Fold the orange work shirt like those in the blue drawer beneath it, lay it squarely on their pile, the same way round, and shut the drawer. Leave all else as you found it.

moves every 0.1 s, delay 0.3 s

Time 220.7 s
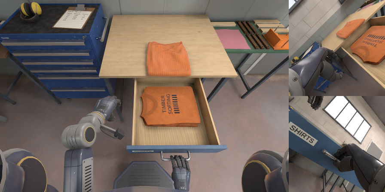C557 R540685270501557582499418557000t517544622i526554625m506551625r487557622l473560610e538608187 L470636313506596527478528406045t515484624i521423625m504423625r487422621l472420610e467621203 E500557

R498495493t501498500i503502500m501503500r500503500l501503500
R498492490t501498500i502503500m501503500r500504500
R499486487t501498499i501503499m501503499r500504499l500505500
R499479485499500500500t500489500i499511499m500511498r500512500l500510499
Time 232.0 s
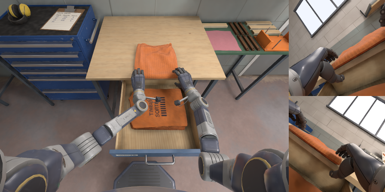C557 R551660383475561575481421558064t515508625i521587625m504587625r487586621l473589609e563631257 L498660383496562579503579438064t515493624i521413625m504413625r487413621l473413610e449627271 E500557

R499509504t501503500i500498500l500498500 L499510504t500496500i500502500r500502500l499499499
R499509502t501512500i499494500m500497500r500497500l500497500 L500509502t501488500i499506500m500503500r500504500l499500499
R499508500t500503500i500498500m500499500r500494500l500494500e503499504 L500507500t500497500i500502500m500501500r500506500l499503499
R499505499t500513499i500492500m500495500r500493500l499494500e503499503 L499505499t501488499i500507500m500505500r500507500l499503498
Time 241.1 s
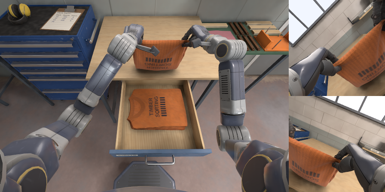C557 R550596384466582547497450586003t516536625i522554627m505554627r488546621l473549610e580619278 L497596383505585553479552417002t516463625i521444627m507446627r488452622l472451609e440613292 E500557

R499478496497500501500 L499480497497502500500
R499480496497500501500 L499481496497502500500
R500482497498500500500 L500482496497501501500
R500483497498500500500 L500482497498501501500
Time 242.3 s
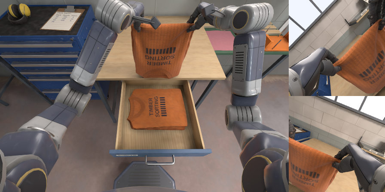C557 R550577381465585539498458591003t516536625i522554627m505554627r488546621l473549610e585605291 L497577381505590544474543414002t517463625i521444627m507446627r488453622l472451609e442598304 E500557

hold
hold
hold
hold
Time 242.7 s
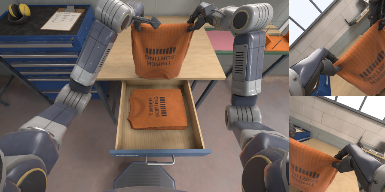C557 R550577381465585539498458591003t516536625i522554627m505554627r488546621l473549610e585606291 L497577381505590544474543414002t517463625i521445627m507446627r488453622l472451609e442598304 E500557

hold
hold
hold
hold
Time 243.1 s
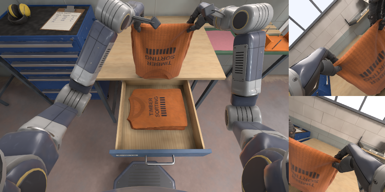C557 R550577381465585539498458591003t516536625i522554627m505554627r488546621l473549610e585606291 L497577381505590544474543414002t517463625i521445627m507446627r488453622l472451609e442598304 E500557

hold
hold
L499499498
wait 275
B500503496
B500507488
B500512480
B500517473
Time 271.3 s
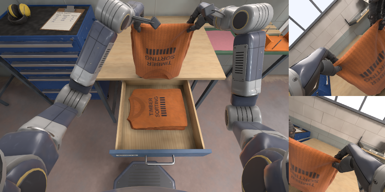C557 R550577381465585539498458591003t516536625i522554627m505554627r488546621l473549610e585606291 L497577381505590544474544414002t518463625i521445627m507447627r488454621l472451609e442598304 E500557

B500522466
B500526459
B501530452
B501533446
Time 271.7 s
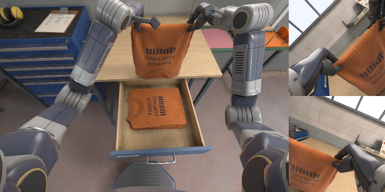C557 R549578381465585539498458591003t516536625i522554627m505554627r488546621l473549610e584606291 L497577381505590544474544414002t518463625i521445627m507447627r488454621l472451609e442598304 E500557

B502537441
B502540436
B502543431
B502545427
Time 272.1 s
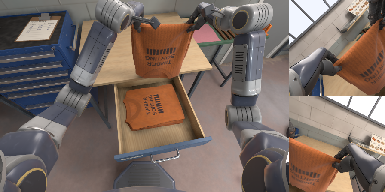C557 R550577381465585539498458591003t516536625i522554627m505554627r488546621l473549610e585606291 L497577381505590544474543414002t518463625i521445627m507447627r488454621l472451609e442598304 E500557

B503547424
B503548422
B503550420
B503550419
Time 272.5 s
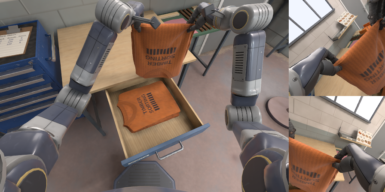C557 R550577381465585539498458591003t515536625i522554627m505554627r488546621l473549610e585606291 L497577381505590544474543414002t519463625i521445627m507447627r488454621l472451609e442598304 E500557

B503550418
B503550419
B502550420
B502548422
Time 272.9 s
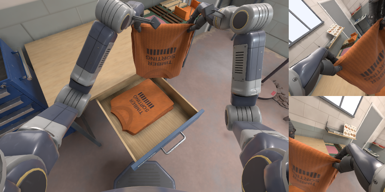C557 R550577381465585539498458591003t515536625i522554627m505554627r488546621l473549610e585605291 L497577381505590544474543414001t519463625i521445627m507447627r488455621l472451609e442598305 E500557

B503547425
B503545428
B502542432
B501539436
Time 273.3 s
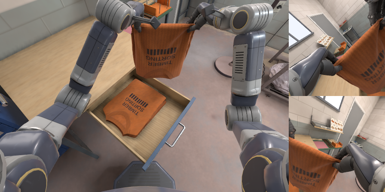C557 R550577381465585539498458591003t515536625i522554627m505554627r488546621l473549610e585605291 L497577381505590544474543414001t520463625i521445627m507447626r488455621l472451609e442598305 E500557

Lt500462480 B501536441
B501533447
B501529454
B501525460
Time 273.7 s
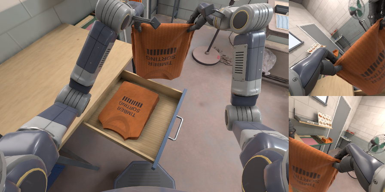C557 R550577381465585539497458591003t515536625i522554627m505554627r488546621l473549610e586605291 L497578381505590544474543414001t521462625i521445627m506448626r488455620l472451609e443598304 E500557

B500520467
B500516474
B500511482
B500507489
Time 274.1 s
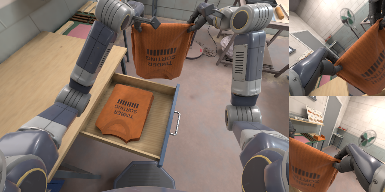C557 R550577381465585539497458591003t515536625i522554627m505554627r488546621l473549610e586605291 L497577381505590544474544414001t521462625i521445627m506448626r488455620l472451609e443598305 E500557

hold
hold
hold
hold
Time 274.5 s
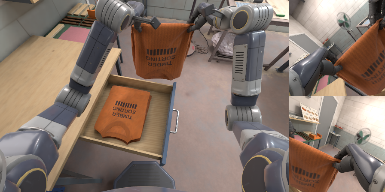C557 R550577381465585539497458591003t515536625i522554627m505554627r488546621l473549610e586606291 L497577381505590544474544414001t521462625i521445627m506448626r488456620l472451609e443598304 E500557

hold
hold
hold
hold
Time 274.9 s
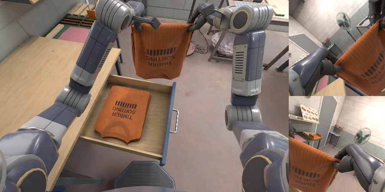C557 R550577381465585539498458591003t515536625i522554627m505554627r488546621l473549610e585605291 L497577381505590544474543414001t521462625i521445627m506448626r488456620l472451609e442598304 E500557

hold
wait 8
R491499494 L491499495499501500500
R483499490499501500500 L482499492
R478499487498502500500 L477499491499502501500
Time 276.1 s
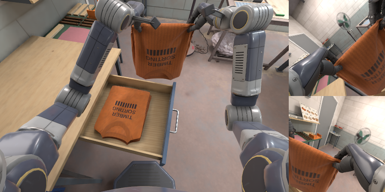C557 R550577381465585539498458591003t515536625i522554627m505554627r488546621l473549610e585605291 L497577381505590544474543414001t521462625i521445627m506448626r488456620l472451609e442598304 E500557

R477498486498502500500 L477499490498502501500
R476499486498501500500 L477499489497502501500
R476499485498501500500 L476499489497502501500
R475499484497501500500 L476499488498502501500
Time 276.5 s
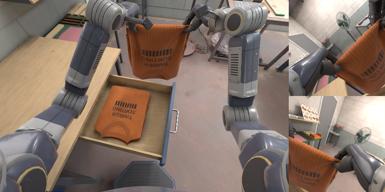C557 R544577378466586538499459591003t515536625i522554627m505554627r488546621l473549610e583606292 L491577379505590543472542414001t521462625i521445627m506448626r489456620l472451609e439600303 E500557

R475499483497502500500 L475499486498502501500
R475498481498502500500 L474499485497503501500
R474498480498501500500 L474499485497503501500
R474499480497501500500 L475498484497502501500
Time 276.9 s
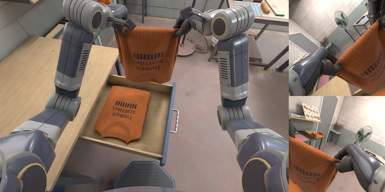C557 R533578372466587535501463593003t515536625i522554627m505554627r488546621l473549610e579606293 L481577374505592539469539413001t521462625i521445627m506448626r489456620l472451609e433601300 E500557

R475499479497502500500e490495508 L476499483497502501500
R476499478497502500500e490494508 L476499482497503501500
R477499477497502500500 L477499481497503501500
R477499476497502500500 L478499480497503501500
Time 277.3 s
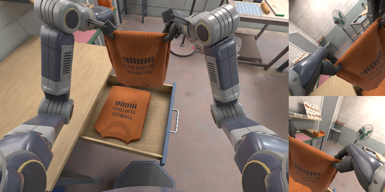C557 R522577364467589533503466594003t514536625i522553627m505554627r488546621l473549610e574606296 L470577368505594535465535413001t521462625i521445627m506448626r489456620l472451609e428603297 E500557

R478499475497502500500 L480499479497503501500e486499493
R480499474497502500500 L481499478497503501500
R482499474497502501500 L482499477497503502500
R484499473497502501500 L484499476496503502500
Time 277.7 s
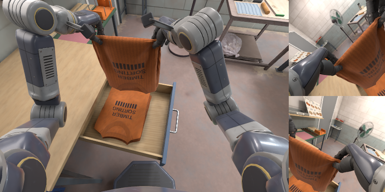C557 R512577354468590530506470595003t514536625i522553627m505554627r488546621l473549610e569604300 L459577360505595531461530413001t521462625i521445627m506448626r489456620l472451609e423604294 E500557

R486499472496502500500 L486499476496503501500e485497493
R487498471497501500500e499480513 L489499476497503501500e480495490
R488498471497501500500e525455523 L490499475497502502500e479494488
R492499471496501500500e534440524 L492499473496502502500e477491488
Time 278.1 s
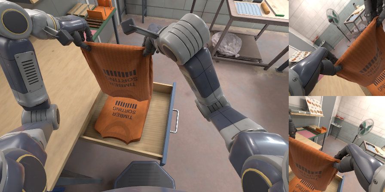C557 R503577343468591527509474596003t514536625i522553627m505554627r488546621l473549610e561602302 L451577350505596526456526414001t521462625i521445627m506448626r489456620l472451609e417604290 E500557

R495501471495501500500e526442518 L495500472494501502500e474488486
R495502470493500500500e514453511 L495501472494500503500e473486485
R494502469492498501500e505464507 L494503471494500503500e474486482
R494504468493497501500e500472505 L494505471494500503500e475486480
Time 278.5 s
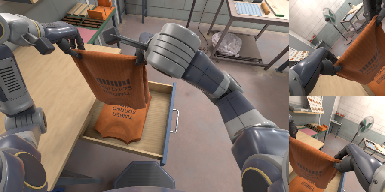C557 R498577330469592524511479597003t514536625i522553627m505554627r488546621l473549610e568585311 L446577339503598521453520414001t522462625i521445627m506448626r489456620l472451609e408602285 E500557

R494505469493497500500e496478504 L494505471494499503500e477486478
R494506471493498500500e494482503 L495506473494499503500e480488479
R494507473493498501500e495482502 L496507475494500503500e484490480
R495508475493498501500e497484501 L496508478494500503500e486491481
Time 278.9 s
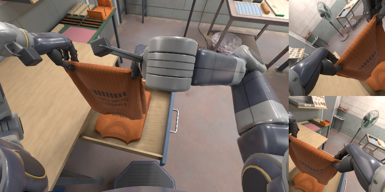C557 R495579317468594514510488599003t514536625i522553627m505554626r488546621l473549610e570567315 L443579327499599513452510413001t522462625i521445627m506448626r489456620l472451609e396596277 E500557

R496509478494498500500e498486501 L497508481495500503500e487491480
R497511480494498500500e500489500 L498510483495500502500e488492479
R498512483495498501500e502491500 L498513484495499502500e490494479
R498515485495498501500e503492499 L498515486496499502500e493496479
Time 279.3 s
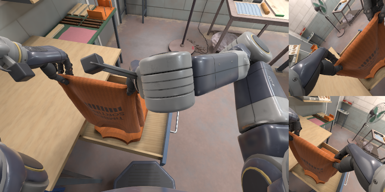C557 R492582305467594504507498600003t514536625i522553627m505554626r488546621l473549610e568559316 L440583316494600504452501412001t521462625i521445627m506449626r489456620l472451609e389591267 E500557

R498517487495498500500e504491499 L499515488496500502500e493497478
R499517489496498500500e504491499 L499516490497500502500e494496479
R499515490497499500500e504491499 L499515491497500502500e495495481
R500509494e503495499 L500508494e497496489
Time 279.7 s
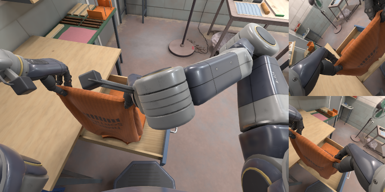C557 R490588297467594495504506600003t514536625i522553627m505554626r488546621l473549610e567554316 L439589309491600497453493412001t521462625i521445627m506449626r489456620l472451609e384589258 E500557

R501502497499500501500e503498499
Re502501499
hold
hold
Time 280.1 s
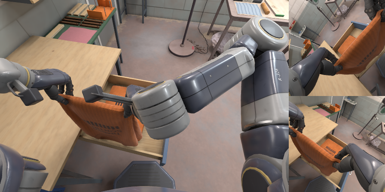C557 R489595293467594490502511599003t514536625i522553627m505554626r488546621l473549610e568551316 L438595305488599493453488412001t521462625i521445627m506449626r489456620l472451609e382587250 E500557

R501500499
L501499498
hold
hold
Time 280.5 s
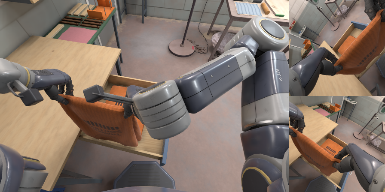C557 R489595293467594490502511599003t514536625i522553627m505554626r488546621l473549610e568551316 L438595305488599493453488412001t521462625i521445627m506449626r489456620l472451609e382587250 E500557

hold
hold
hold
hold
